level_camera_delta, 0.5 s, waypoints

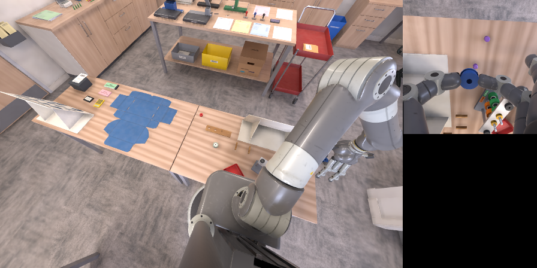R 673 725 228, 0 100 -2, -33 -2 -94, 23, tips 0 -25 157, 30 95 176, 0 22 160, -30 96 176. Base. Camera 1721, 0 88 48, 100 0 0

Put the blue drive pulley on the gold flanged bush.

R368512451499523501485t500505498i500499500m500491496r500498500 B500500500
